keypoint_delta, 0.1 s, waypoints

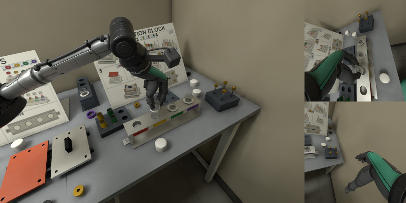R 326 83 232, 0 100 1, 32 0 95, 96, tips 15 -12 123, 21 106 124, 4 106 125, -13 107 122, -28 104 102. L -14 274 319, -11 98 -15, -57 -19 -80, 20, tips 15 -28 124, 24 -62 125, 7 -63 125, -11 -43 56, -22 -42 51. Base. Head 24 27. Camera 389, -6 64 77, 100 10 0

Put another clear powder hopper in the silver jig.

R499500500501500499502501499 L502502503507502511491497488t502480493i498512496m499510496r501500500l501501501 B500500500 E503501
